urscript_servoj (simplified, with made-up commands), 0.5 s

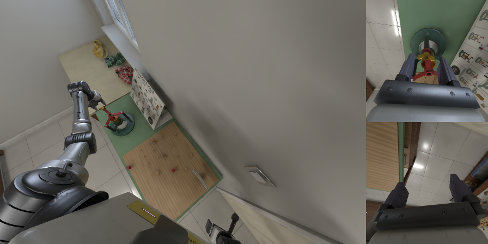R joints -58 15 -6 137 3 -78 15, 50 -250 203, 0 0 -100, 0 -100 0, 94. L joints 7 38 38 64 23 -95 16, 322 719 239, 0 0 -100, 87 -49 0, 52. Torso joints 617. Base. Head 27 68. Camera 211 26 961, 33 17 -93, 46 -89 0
right: servoj([-1.0116, 0.2684, -0.1008, 2.3863, 0.0538, -1.3545, 0.2700])
right: rq_move(0)
left: servoj([0.1301, 0.6554, 0.6641, 1.1117, 0.4048, -1.6514, 0.2712])
left: rq_move(114)
set_torso([0.617])
set_base([0.000, 0.000, 0.0000])
set_head([0.4756, 1.1861])

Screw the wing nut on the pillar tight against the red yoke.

left: servoj([0.1438, 0.6426, 0.6538, 1.0370, 0.3909, -1.5806, 0.2729])
